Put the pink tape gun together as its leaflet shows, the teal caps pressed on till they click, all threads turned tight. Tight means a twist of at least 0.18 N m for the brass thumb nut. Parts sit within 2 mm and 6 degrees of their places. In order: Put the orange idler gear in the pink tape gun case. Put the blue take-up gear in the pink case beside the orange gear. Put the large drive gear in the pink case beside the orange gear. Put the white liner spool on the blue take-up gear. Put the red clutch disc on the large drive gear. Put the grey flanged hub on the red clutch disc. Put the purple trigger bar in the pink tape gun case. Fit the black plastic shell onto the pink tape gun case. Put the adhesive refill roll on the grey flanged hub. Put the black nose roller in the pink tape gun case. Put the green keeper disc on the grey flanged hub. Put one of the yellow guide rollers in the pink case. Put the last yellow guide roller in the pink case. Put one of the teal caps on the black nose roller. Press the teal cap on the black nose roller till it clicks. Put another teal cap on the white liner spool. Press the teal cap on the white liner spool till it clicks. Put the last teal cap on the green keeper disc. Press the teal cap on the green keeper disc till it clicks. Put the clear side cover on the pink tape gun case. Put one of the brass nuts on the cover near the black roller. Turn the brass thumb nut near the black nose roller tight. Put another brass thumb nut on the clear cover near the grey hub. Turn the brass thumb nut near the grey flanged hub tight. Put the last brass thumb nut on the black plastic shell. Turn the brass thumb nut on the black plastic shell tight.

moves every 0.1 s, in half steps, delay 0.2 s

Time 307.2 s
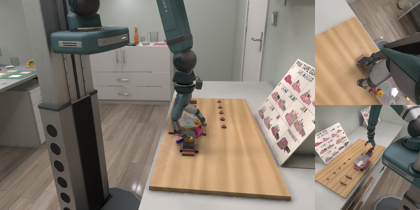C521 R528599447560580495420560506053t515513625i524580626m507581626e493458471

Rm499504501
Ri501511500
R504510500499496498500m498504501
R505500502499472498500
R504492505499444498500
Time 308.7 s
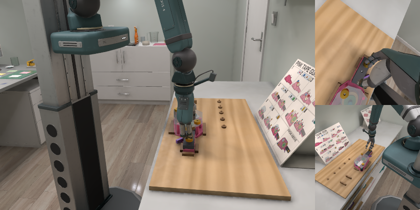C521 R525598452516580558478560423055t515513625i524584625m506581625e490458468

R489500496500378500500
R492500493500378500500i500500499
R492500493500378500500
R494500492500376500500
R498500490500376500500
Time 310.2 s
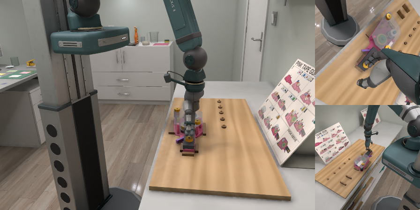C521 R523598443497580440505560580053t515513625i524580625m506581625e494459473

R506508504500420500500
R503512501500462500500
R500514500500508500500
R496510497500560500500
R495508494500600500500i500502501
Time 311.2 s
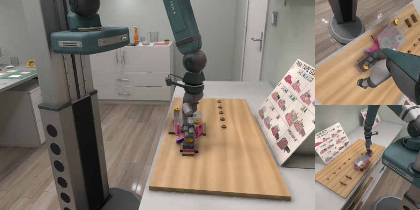C521 R523600443494580440507560580049t515513625i524577625m506578624e495461473

R491508504500624500500i501508501m500505502
R493508508500626500500i501508500
R494508510500626500500i501509500
R496510511500624500500m501505501
R499510512500624500500i501509500
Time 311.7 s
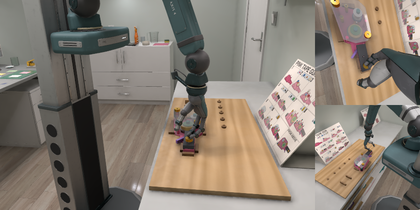C521 R519599446444580479575560528050t515513625i523577626m506579625e494463470

R501508511501626502500i501510499m501506501
R503508512503626501500
R507510510503624501500i501510500
R507510510503624501500
R509510509503624501500i502510501
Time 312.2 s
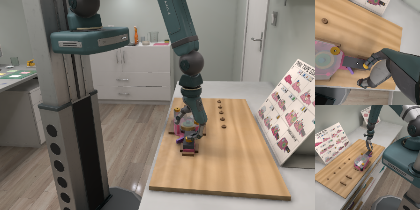C521 R520599450457581541558559444052t515513625i523579625m506580625e492462467

R510510506503624501500m501506502
R511510504503624501500
R512512501504624503500
R513512498504626503500m500504501
R511512495503626501500
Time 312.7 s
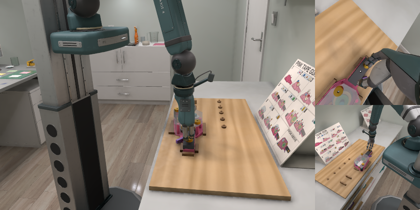C521 R524599452519580557477560423053t515513625i524581625m507581625e490459467

R508512494500624500500
R506512493500624500500
R505512491501624502500i502508500m499503501
R503512492500616500500
R503512496500576500500
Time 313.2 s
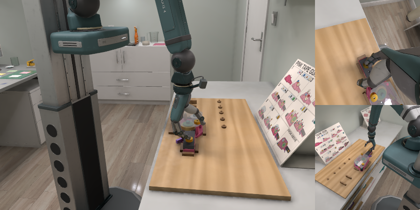C521 R528599448560580509421561488053t515513625i524581625m507581625e492458470

Rm499503501
hold
R504510498499502498500
R504510500499498498500
R505500502499474498500i501509501
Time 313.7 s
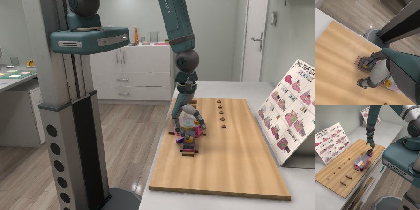C521 R527599445555580477426560532052t515513625i524580625m507580625e493459472

R504492505499446498500
R503492507499414498500i500508500
R500496509499392498500m500498499
R497500508499380498500i499502500m500497499
R495500509500378500500i499499500
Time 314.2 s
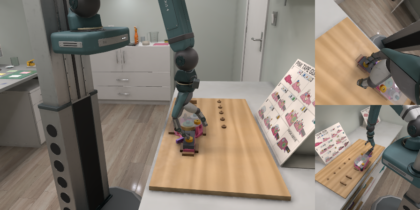C521 R528598447560580498420560503057t515513625i525586626m506584626e492457471

R495500509500378500500i500497500
R493502508500378500500i500495500
R489502505500376500500i500494500
R488500503500376500500
R489500501500378500500
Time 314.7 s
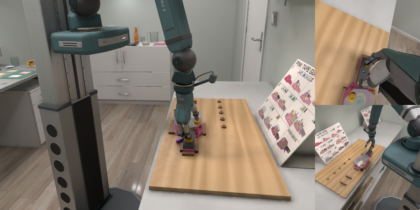C521 R526598452529580553461560430055t515513625i524585626m506581625e490458468

R490500498500378500500
R489500496500378500500i500499500
R492500493500378500500
R494500492500376500500
R496500491500376500500
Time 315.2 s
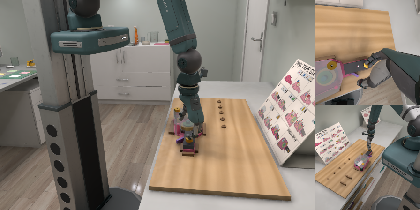C521 R520598451465580549546560435053t515513625i524581626m506581625e491460468

R496500491500378500500
R498500487500378500500
R501500488500378500500
R504500489500378500500
R507498492500378500500
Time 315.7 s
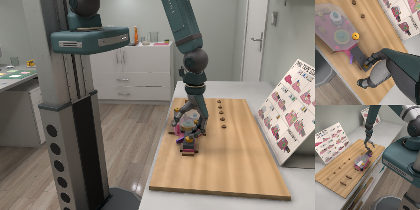C521 R518598447441580490579560514053t515513625i524580626m506581625e493461470

R508498494500378500500
R509500496500378500500
R510502498500378500500
R511500499500378500500
R509500500500380500500
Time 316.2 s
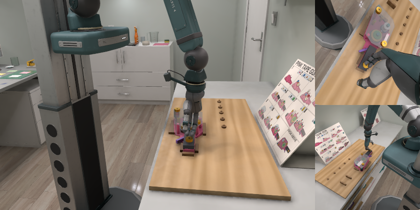C521 R522598443483580442523560577053t515513625i524580626m506581625e494460473

R508504503500396500500
R508508503500420500500
R503512501500462500500
R500514500500508500500
R496510497500560500500i500501500
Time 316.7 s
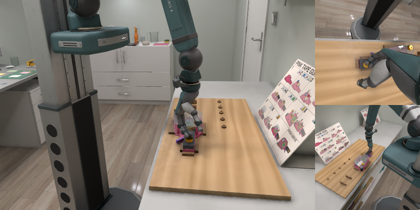C521 R526599444538580453449560562053t515513625i524580626m506581625e494459473

R493508494500600500500
R491508495500620500500i501504500
R489508496499626498500i501505500
R490506498499626498500i501506500m501503501
R489506501500626500500i501507500m501504501
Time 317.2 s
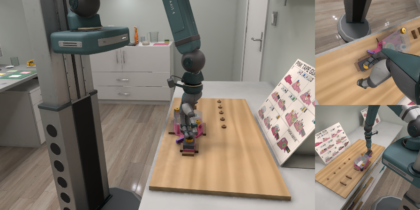C521 R524600443507580440490560579050t515513625i523577625m506578624e495461473

R491506504500624500500i501507500
R490508507500624500500i501508500m500504501
R491508509500626500500m500505502
R494508510500626500500i501508501
R496508511500624500500i501509501
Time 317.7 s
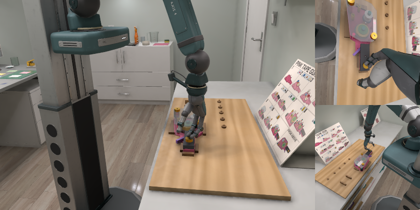C521 R520600445450580467567560544050t515513625i524578625m507579624e495463470

R499508512501624502500m500506502
R502508513503626501500
R503508512503626501500i501510500
R505510511503624501500m501506501
R507510510503624501500i502510500
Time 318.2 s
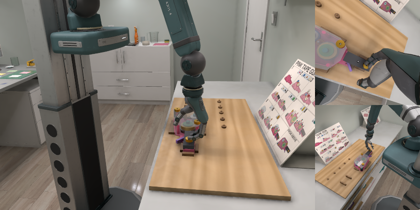C521 R519600449449580530569559459051t515513625i523578625m506579625e492462468

R511510508503624501500i502510500
R512510506503624501500i502510500
R512510503503624501500i502510500
R512510501503626501500
R510512498503626501500m501505502
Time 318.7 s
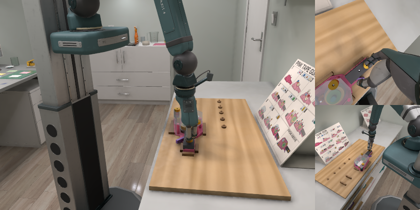C521 R524599452506580559494560420052t515513625i523580625m506581625e490460467

R511512495503624501500
R508512494503624501500
R508512494501624502500
R506512493500624500500m500504501
R503512492500616500500
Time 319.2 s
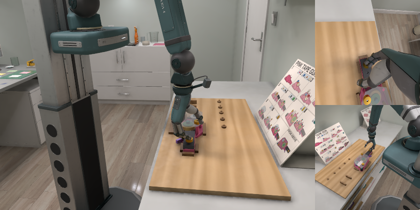C521 R527599449556580522426560471053t515513625i524580625m507581625e492459470

R502512495500576500500
hold
R504510498499508498500i500510501
hold
hold
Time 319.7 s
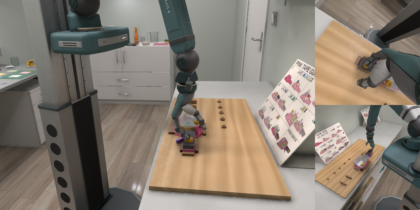C521 R527599445555580477426560531053t515513625i524580625m507581625e493459472

R504502503499474498500
R505492506499442498500
R503494507499412498500i500508500m499501500
R500498509499392498500m500497499
R496500511500380500500i500501499
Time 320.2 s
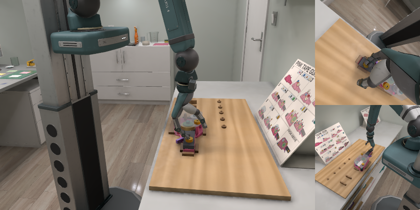C521 R528598446559580488422560517057t515513625i524585626m507584626e493458472

R495500509500378500500i500499499m500497499
R494500507500378500500i500498500
R493500508499378498500i500494500
R490500507500376500500i500494500
R490500502500376500500
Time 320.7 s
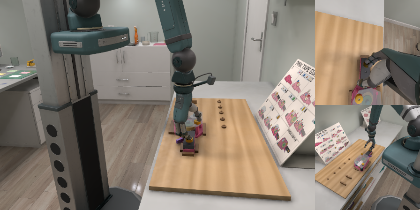C521 R527598451540580545447560440056t515513625i524586625m506581625e491458469

R488500499500378500500
R489500496500378500500
R489500496500378500500
R493500494500376500500
R492500493500376500500
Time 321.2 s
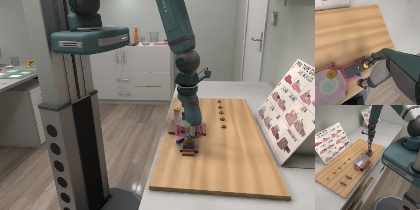C521 R521598452477580556531560426053t515513625i524581625m506581625e491460467

R494500492500378500500
R498500490500378500500
R499500489500378500500
R503500488500378500500
R504500489500378500500
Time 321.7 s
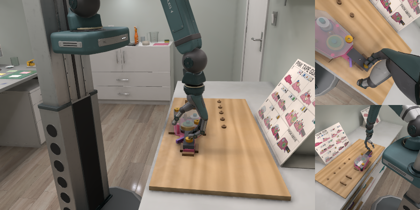C521 R518598448440580503580560496053t515513625i524581625m506581625e493461469

R506500490500378500500
R508500494500378500500
R509500496500378500500
R510500498500376500500
R511500499500376500500
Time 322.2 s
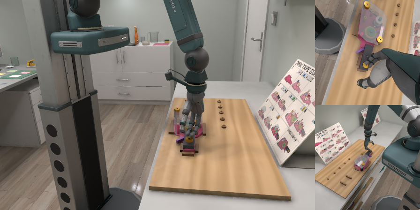C521 R521598443471580447539560570053t515513625i524581625m506581625e494460472

R510500502500380500500
R508504503500396500500
R508508503500420500500
R503512501500464500500
R499514498500508500500
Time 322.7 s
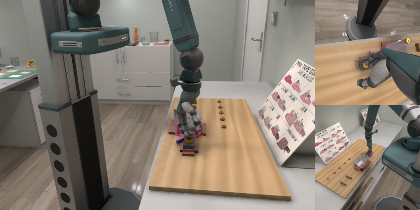C521 R526598443532580449458560568053t515513625i524581625m506581625e494459473

R495510498500560500500
R493508494500600500500
R493508494500620500500m500502501
R491506495500624500500i501505500
R490506498499626498500m500503502
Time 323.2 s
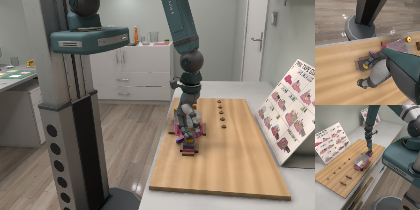C521 R525600443520580444473560575050t515513625i523577625m506579624e495461473

R489506501499626498500i501506501m500504502
R489506505500624500500i501506501
R490508507500624500500i501507501
R493508508500626500500m500505501
R494508510500626500500i501508500
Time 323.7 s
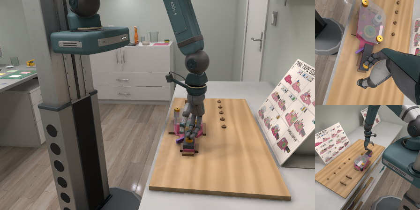C521 R520600444458580456555560558050t515513625i523577625m506579625e495463471

R496508511500624500500i501509500
R499508512501624502500m501506501
R502508513503626501500i502510500
R503508512503626501500m501506501
R506508513503624501500i502510500
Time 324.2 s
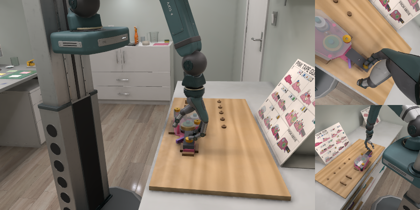C521 R519600448443580518576559475050t515513625i523578625m506579625e493463468

R508510512503624501500m500506501
R509510509503624501500i502510500
R510510506503624501500
R511510504503624501500
R512512501503624501500
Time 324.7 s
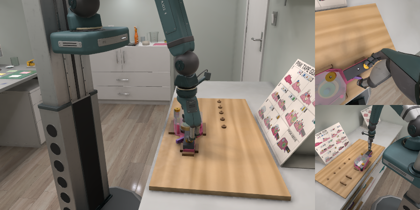C521 R523600452493580559512559420053t515513625i524580625m506581625e491460467

R510512498503624501500m500503502
R509512496503626501500
R509512496503626501500i501508501
R508512494503624501500m500503502
R506512493501624502500
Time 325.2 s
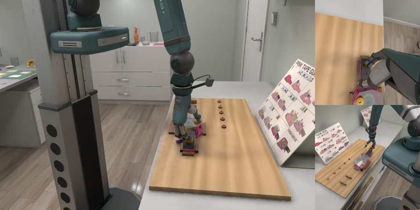C521 R527600450551580533434560455053t515513625i524581625m506581625e491459469

R504512494500616500500
R505512496500576500500m500502500
Ri500508500
hold
R504512500m499502500
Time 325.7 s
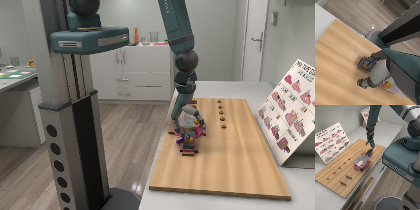C521 R527599445555580478426560530053t515513625i525580626m507581626e493459472

R504510500499498498500
R506500504499474498500i499509500
R507492506499446498500
R503492507499414498500m500499500
R499496512499392498500i499503499
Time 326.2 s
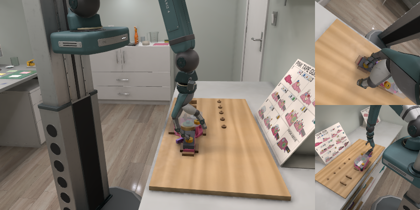C521 R528599446557580484423560522055t515513625i524583626m506582626e493459472

R497500512499380498500i500500499m500498499
R500500513499378498500i500494500
R497500512500378500500i500493500
R489500510500378500500
R485500505500378500500
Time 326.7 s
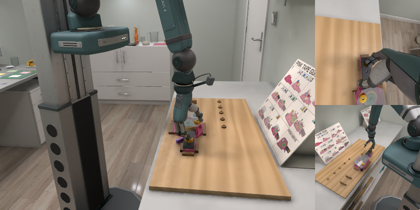C521 R528598451545580540441560446055t515513625i524585625m506581625e491458470

R486500502500378500500
R487500500500376500500
R488500497500376500500
R488500494500378500500
R489500492500378500500
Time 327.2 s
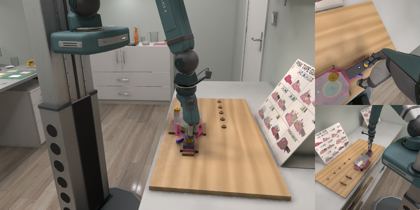C521 R522598453483580558523560423053t515513625i523581625m506581625e490459468

R492500488500378500500
R494500487500378500500
R496500486500378500500
R500500487500376500500
R505500487500376500500
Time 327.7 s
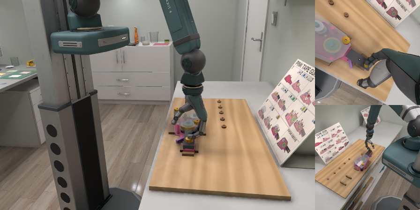C521 R518598448441580510579560486053t515513625i523581625m506581625e492461468

R507500488500378500500
R508500489500378500500
R511500490500378500500
R513500494500378500500
R512500497500378500500
